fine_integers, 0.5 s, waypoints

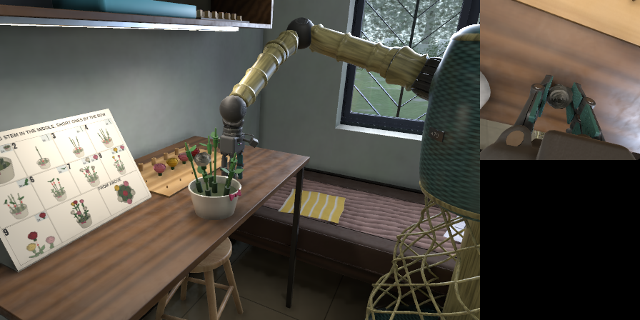R 731 -255 31, 0 -1 -100, -57 -82 1, 37. Camera 839 855 493, -11 -93 -34, -99 11 2
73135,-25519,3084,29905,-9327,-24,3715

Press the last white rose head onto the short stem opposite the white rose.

73205,-25498,4976,29912,-9325,-48,2751
